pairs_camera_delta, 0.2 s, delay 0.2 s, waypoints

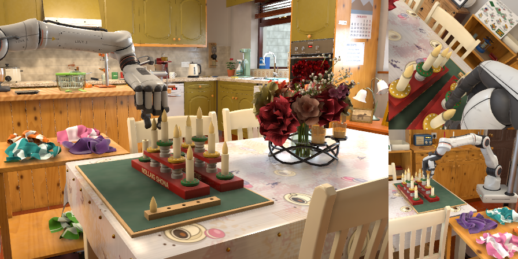R -131 -21 1180, 4 99 15, 69 8 -72, 7, tips 14 46 176, 29 86 178, 9 63 99, -14 58 88, -31 57 80. Camera 1136, -1 -98 -18

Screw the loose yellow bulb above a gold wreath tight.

position x=+0 y=-1 z=-1 rotation rx=+0.3 ry=-0.1 rz=+0.5 grip=-7 thumb thumb_x=-8 thumb_y=+8 thumb_z=+0 index index_x=+8 index_y=-8 index_z=+0 middle middle_x=+0 middle_y=+0 middle_z=+0 ring ring_x=+0 ring_y=+0 ring_z=-1 little little_x=+0 little_y=+0 little_z=+0
